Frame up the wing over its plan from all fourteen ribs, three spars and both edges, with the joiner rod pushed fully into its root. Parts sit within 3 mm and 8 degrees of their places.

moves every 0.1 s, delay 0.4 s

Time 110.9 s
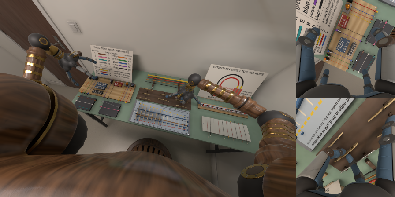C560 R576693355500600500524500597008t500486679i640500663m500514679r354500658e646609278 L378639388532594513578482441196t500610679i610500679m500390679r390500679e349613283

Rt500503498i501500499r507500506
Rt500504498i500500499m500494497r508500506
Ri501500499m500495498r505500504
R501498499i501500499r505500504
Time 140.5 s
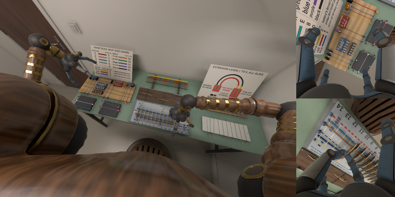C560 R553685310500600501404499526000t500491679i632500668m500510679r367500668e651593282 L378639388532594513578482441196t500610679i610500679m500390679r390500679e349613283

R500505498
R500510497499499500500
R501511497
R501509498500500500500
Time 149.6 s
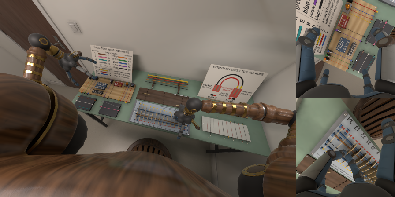C560 R562689307500600500403500523000t500491679i633500668m500510679r368500668e657591273 L378639388532594513579482441196t500610679i610500679m500390679r390500679e349613283

R500502499
hold
hold
Rt500502499m500495498
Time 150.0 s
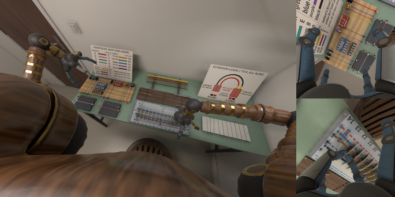C560 R563692307500600500403501524000t500491679i633500668m500510679r368500668e656593273 L378639388532594513578482441196t500610679i610500679m500390679r390500679e349613283

Rt500501499m500498499
Rt500499500m500501500
Rt500499500m500502500
Rt500498500m500503500
Rt500497500m500503500
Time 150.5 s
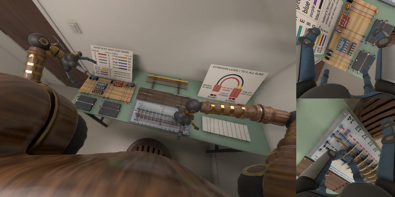C560 R562692307500600500403500524000t500491679i633500668m500510679r368500668e656593273 L378639388532594513578482441196t500610679i610500679m500390679r390500679e349613283

Rt500496500m500504500
Rt500496500
Rt500496500
hold
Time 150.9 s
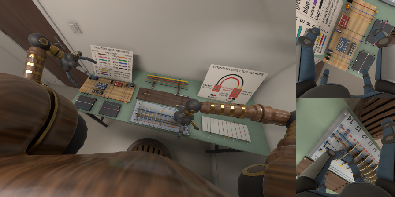C560 R562692307500600500403500524002t500490679i633500668m500511679r368500668e656593273 L378639388532594513578482441196t500610679i610500679m500390679r390500679e349613283

R501499499
R501496499t500501501
R500492499t500501500i501500499r499500499
R500488498i507500495m500499500r493500495
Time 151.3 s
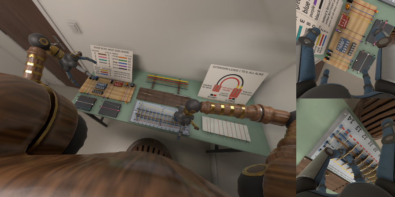C560 R562692307500600500403500524009t500486679i633500668m500514679r368500668e656593273 L378639388532594513578482441196t500610679i610500679m500390679r390500679e349613283

R501485499500501500500i510500493r490500492
R502486503500505500500t500501500i510500493r490500492
R503490507500510500500i507500494r492500494
R505495514500520500500
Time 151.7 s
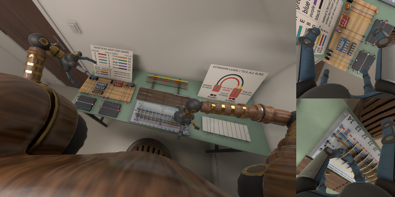C560 R562691307500600500403500524010t500485680i633500668m500515679r368500668e657592273 L378639388532594513578482441196t500610679i610500679m500390679r390500679e349613283

R508499522500529500500e498514494
R509500526500535500500i505500496e496518494
R510500528501538500500i505500496e495520494
R510500529501539500500r500500499e493523495
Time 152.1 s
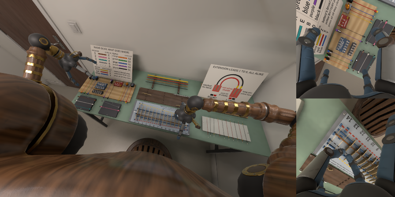C560 R563685309500600500405500531008t500486679i644500659m500514679r357500660e657591272 L378639388532594513578482441196t500610679i610500679m500390679r390500679e349613283

R510500529501538500500i503500497e491523497
R510500529501538500500r499500499e489523499
R510501529501538500500r495500496e488522501
R509502527501536500500r495500496e487520503
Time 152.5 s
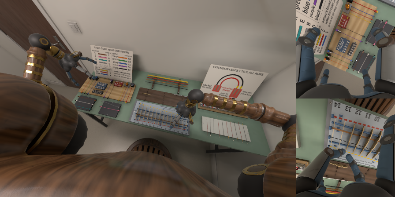C560 R566685320500600500433500574008t500487679i643500660m500514679r355500658e656598269 L378639388532594513578482441196t500610679i610500679m500390679r390500679e349613283

R508503523501532499500r497500497e488517504
R506502517501523500500
R504501510501514500500
R502500503501506500500r497500497
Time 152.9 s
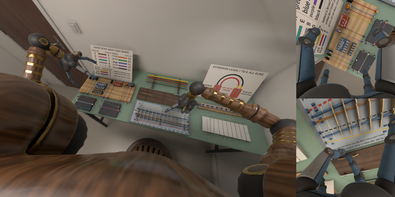C560 R571685333500600499486500599008t500487679i646500658m500514679r357500660e652608268 L378639388532594513579482441196t500610679i610500679m500390679r390500679e349613283

R501500500
R501500499500500500500
hold
R500500499
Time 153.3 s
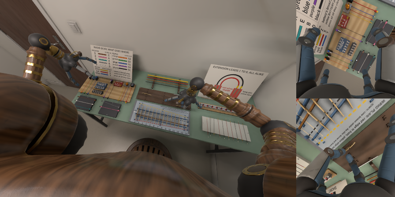C560 R573686341500600500523501597008t500487679i646500657m500514679r357500660e648614268 L378639388532594513579482441196t500610679i610500679m500390679r390500679e349613283

R500506499
R500513498
R500513498
R501510499
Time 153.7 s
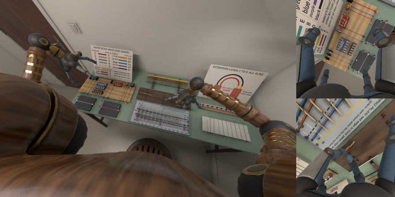C560 R574686342500600500524501597008t500487679i646500657m500514679r356500660e648614268 L378639388532594513579482441196t500610679i610500679m500390679r390500679e349613283

R501508499
R501506499
R500503499
hold
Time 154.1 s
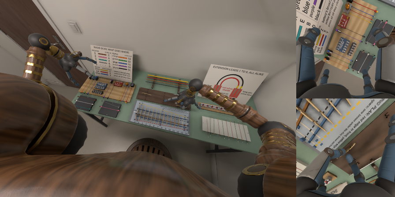C560 R573690342500600500524501597008t500487679i646500657m500514679r356500660e647616268 L378639388532594513578482441196t500610679i610500679m500390679r390500679e349613283

hold
R501499499
Rt500503500m500497500r498500498
Rt500505500m500495500
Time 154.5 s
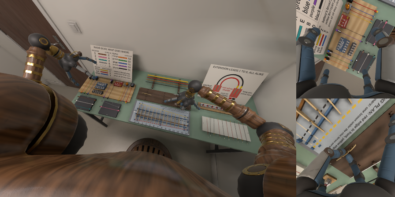C560 R573693342500600499524501597008t500487679i646500657m500514679r356500660e646617267 L378639388532594513578482441196t500610679i610500679m500390679r390500679e349613283

Rt500506500m500495500
Rt500505500m500494500r497500497
Rt500502498i499500501m500497498
Rt500503497i495500505m500494496r500500499
Ri493500506r501500501
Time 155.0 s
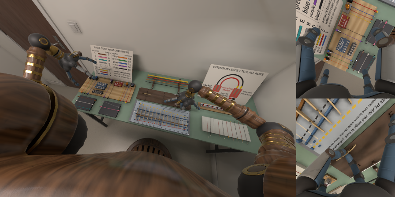C560 R573693342500600500524501597002t500490679i646500657m500511679r357500661e646617267 L378639388532594513578482441196t500610679i610500679m500390679r390500679e349613283

Rt500505498i492500506m500494497r502500501
Ri495500504r501500500
Ri495500504r501500501
Ri494500504r506500504
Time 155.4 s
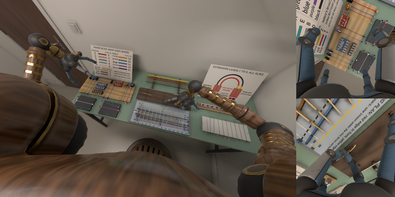C560 R573693342500600500524501597000t500491679i644500659m500510679r360500663e646617267 L378639388532594513578482441196t500610679i610500679m500390679r390500679e349613283

R501495499i496500503
R501490499r501500501
R501483499i499500501e503491505
R500478498500499500500e505488506
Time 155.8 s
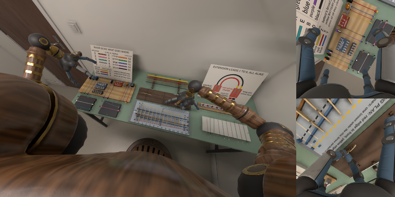C560 R573693342500600500524501597000t500492679i637500665m500510679r361500663e646617267 L378639388532594513578482441196t500610679i610500679m500390679r390500679e349613283

R500481495500495500500
R500487490500489500500
R500493482500480500500
R498498475500471500500
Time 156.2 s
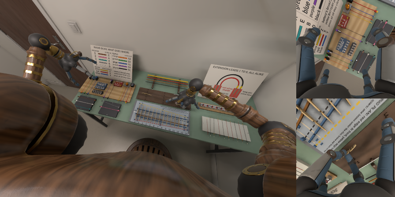C560 R573688342500600500524500597000t500492679i633500668m500510680r365500667e647616268 L378639388532594513578482441196t500610679i610500679m500390679r390500679e349613283

R498500470500465500500e513480495
R498500468500463500500e514476496
R499499467500462500500
R498499467499461500500
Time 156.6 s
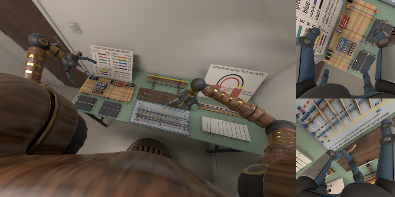C560 R573683336500600500501500600000t500492679i632500669m500510680r362500665e651611267 L378639388532594513578481441196t500610679i610500679m500390679r390500679e349613283

R498500467499462500500
R498502467499462500500
R498504468499464500500
R499504472499468500500e506479503
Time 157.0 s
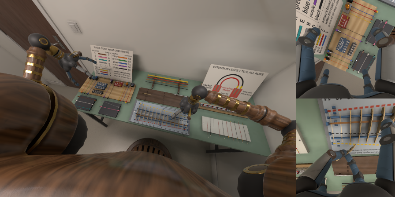C560 R572683323500600501446499584000t500492679i632500669m500510680r362500665e657601264 L378639388532594513578481441196t500610679i610500679m500390679r390500679e349613283

R499503480499477501500e504482504
R500502488499486501500e502489503
R500501493500494500500
R500500497500499500500
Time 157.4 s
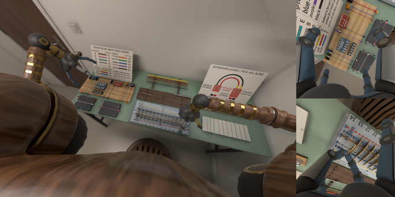C560 R570684309500600501409500542000t500492679i632500669m500510680r362500665e661591264 L378639388532594513578482441196t500610679i610500679m500390679r390500679e349613283

hold
hold
R502505499
R502510499500500501500
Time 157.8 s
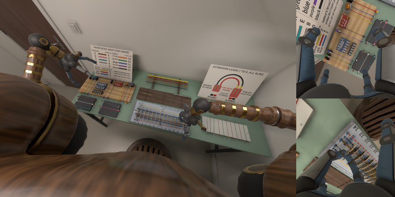C560 R570685304500600500403500524000t500492679i632500669m500510680r362500665e662586265 L378639388532594513578481441196t500610679i610500679m500390679r390500679e349613283

R502511499
R501509498
R500507499
R500505499
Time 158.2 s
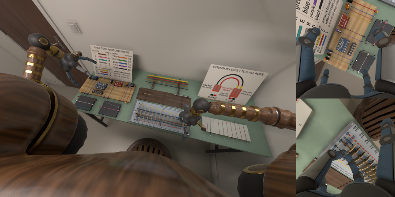C560 R570687304500600500403500524000t500492679i632500669m500510680r362500665e662587264 L378639388532594513578482441196t500610679i610500679m500390679r390500679e349613283

R500504499
R501504499
hold
hold
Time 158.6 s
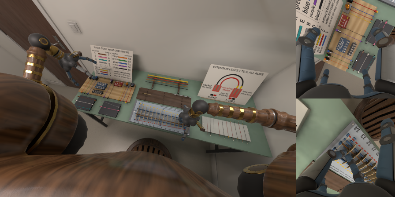C560 R570691304499600500403499524000t500492679i632500669m500510680r362500665e661589264 L378639388532594513578482441196t500610679i610500679m500390679r390500679e349613283

hold
Rt500502499m500494497
Rt500501500m500498499
Rt500499500m500501500
Rt500499500m500502500
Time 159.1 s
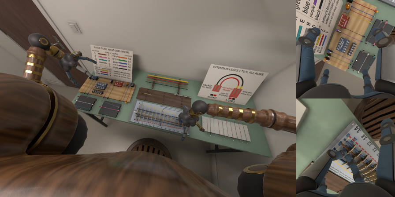C560 R570692304499600500403499524000t500492679i632500669m500510680r362500665e661590263 L378639388532594513579482441196t500610679i610500679m500390679r390500679e349613283

Rt500498500m500502500
Rt500497500m500503500
Rt500496500m500504500
Rm500502500
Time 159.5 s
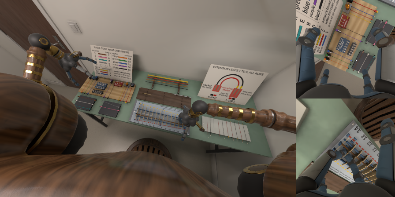C560 R570692304499600500403499524001t500491680i632500669m500511680r362500665e661590263 L378639388532594513578482441196t500610679i610500679m500390679r390500679e349613283

hold
hold
hold
R500497499
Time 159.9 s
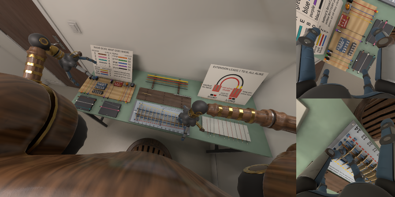C560 R570692304499600500403499524007t500487679i632500669m500514679r362500665e661590263 L378639388532594513578482441196t500610679i610500679m500390679r390500679e349613283

R500493499
R501487499i506500495r496500497
R500484499t500500499i510500492r494500495
R497486502500502500500i511500491m500499499
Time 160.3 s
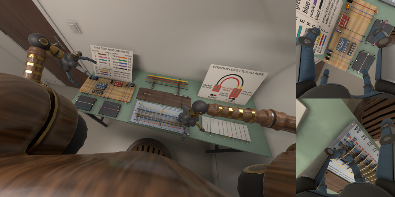C560 R570692304499600500403499524009t500486680i632500669m500515680r362500665e661590263 L378639388532594513578482441196t500610679i610500679m500390679r390500679e349613283

R492491507500505500500i508500493r495500495
R484495515500510500500i505500496r496500497
R475498523500515500500r497500497
R466500531500520500500i502500499r496500496
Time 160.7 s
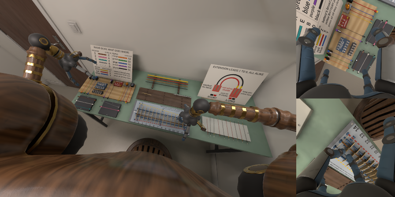C560 R570686305499600500403499525009t500486679i638500664m500515680r359500662e662587264 L378639388532594513578482441196t500610679i610500679m500390679r390500679e349613283

R460500537500524500500r498500498
R457500540500526500500e459530542
R456500541501527500500e457526541
R455500542501527500500
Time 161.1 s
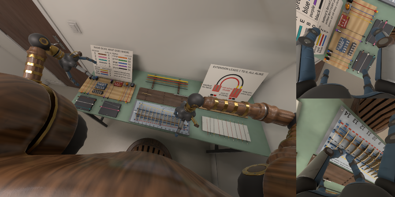C560 R561685313499600500409499542008t500486679i645500658m500514679r356500659e657593271 L378639388532594513579482441196t500610679i610500679m500390679r390500679e349613283

R455499541501527500500
R456499541502527500500
R456500541502527500500e450512532
R455500542502526500500e449507532
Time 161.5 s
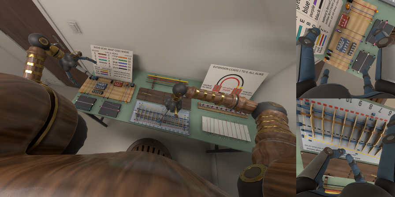C560 R542685331500600499433501575008t500486679i646500658m500514679r354500657e640606288 L378639388532594513579482441196t500610679i610500679m500390679r390500679e349613283

R455499542502526500500e448506529
R457499541502526500500e448504525
R459500540502525500500e450500522
R465501534502522501500e456498518
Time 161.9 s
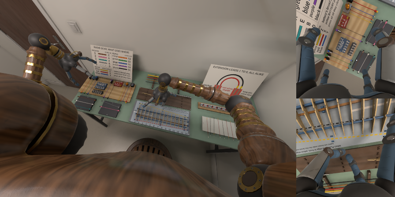C560 R522685350500600499469501595008t500486679i646500658m500514679r354500657e619614303 L378639388532594513579482441196t500610679i610500679m500390679r390500679e349613283

R472502527502517501500e465498513
R482501518503511501500
R490500511503507501500
R497499505
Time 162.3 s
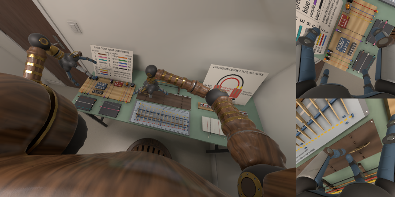C560 R504685368501600498508502600008t500486679i646500658m500514679r354500657e596616315 L378639388532594513579482441196t500610679i610500679m500390679r390500679e350613282

R500499501501500500500
R501499499
hold
R501500499
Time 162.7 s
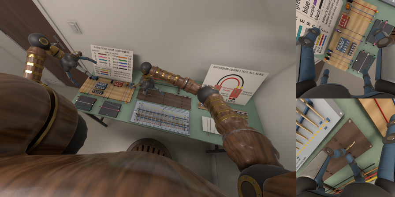C560 R496686375500600499524501597008t500486679i646500658m500514679r354500657e585615319 L378639388532594513579482441196t500610679i610500679m500390679r390500679e350613282

R501506499
R501512499
R500513499
R500510499
